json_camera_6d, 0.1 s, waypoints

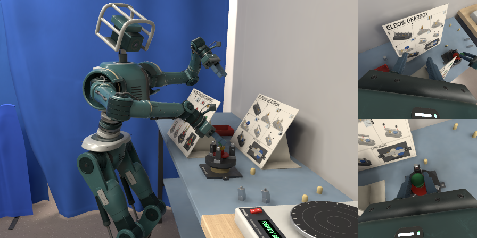R 179 91 1542, 74 61 28, 17 23 -96, 32. L 221 -227 1884, 59 79 -19, -51 18 -84, 50. Base. Camera 580, 3 -97 -23
{"right": {"position": [0.179, 0.091, 1.542], "rotation": [0.650, -0.757, -0.068, 0.167, 0.230, -0.959], "gripper": 0.032}, "left": {"position": [0.221, -0.227, 1.884], "rotation": [0.627, -0.592, -0.507, -0.511, 0.180, -0.841], "gripper": 0.050}, "base": [0.000, 0.000, 0.000]}

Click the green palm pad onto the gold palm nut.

{"right": {"position": [0.178, 0.105, 1.546], "rotation": [0.665, -0.744, -0.064, 0.165, 0.229, -0.959], "gripper": 0.000}, "left": {"position": [0.221, -0.227, 1.884], "rotation": [0.632, -0.585, -0.509, -0.510, 0.181, -0.841], "gripper": 0.050}, "base": [0.000, 0.000, 0.000]}
